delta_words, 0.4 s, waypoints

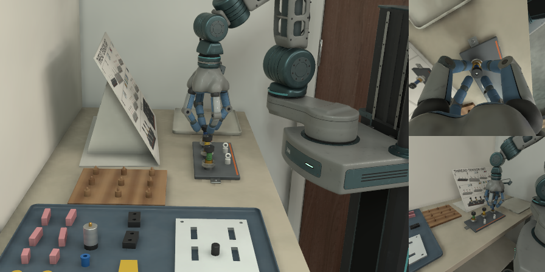R 23 430 1382, 0 100 -1, 40 -1 -92, 34, tips 0 -27 157, 26 0 157, 0 27 157, -27 0 158. Base. Camera 504, 1 32 95, 100 -4 0

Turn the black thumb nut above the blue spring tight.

R right 1 ccw 51 open 1t500500500i500500500m500500500r500500500 B500500500
